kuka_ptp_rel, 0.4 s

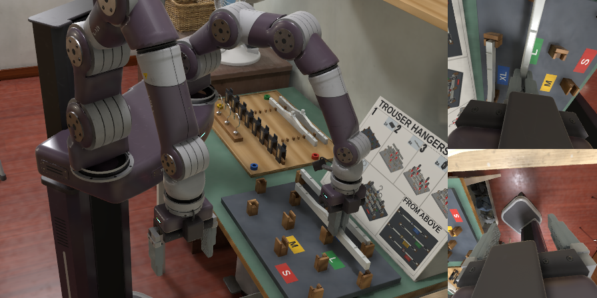R joints 20 6 24 127 0 24 11, 310 -279 211, 0 0 -100, -52 -85 0, 94. L joints -10 45 25 77 -1 32 -28, 507 108 87, 1 0 -100, -63 -77 -1, 10. Torso joints 765. Base. Camera 693 -936 931, -36 76 -53, 89 46 6

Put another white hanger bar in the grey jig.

L: PTP_REL {A1 0.03, A2 1.88, A3 0.29, A4 -1.10, A5 -0.02, A6 -1.07, A7 0.00}
L: GRIP(0.0)
